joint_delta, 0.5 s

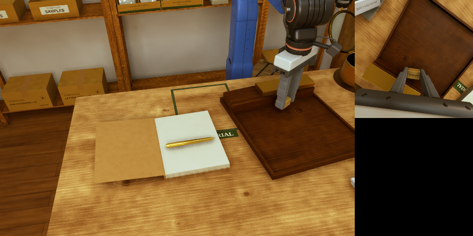R joints -43 -9 99 0 90 -34, 595 234 44, 0 0 -100, 98 -21 0, 39. Camera 1325 421 587, -58 -48 -65, -61 79 -4

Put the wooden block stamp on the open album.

R499503475500523501490
